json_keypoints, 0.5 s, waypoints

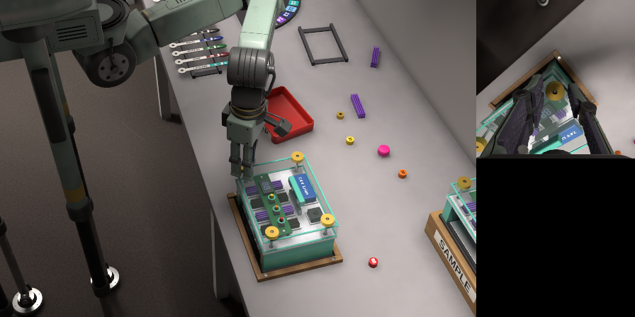R 452 -290 127, 0 0 -100, 64 77 0, 33. Base. Camera 164 -1179 1135, 20 65 -73, 96 -29 0
{"arm": {"points": [452.8, -290.2, 246.8, 435.4, -311.0, 126.9, 469.2, -269.8, 126.7]}, "base": [0.0, 0.0, 0.000]}

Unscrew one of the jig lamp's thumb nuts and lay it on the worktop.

{"arm": {"points": [452.7, -291.4, 246.3, 426.2, -286.2, 126.4, 478.6, -295.8, 126.2]}, "base": [0.1, 0.0, 0.000]}
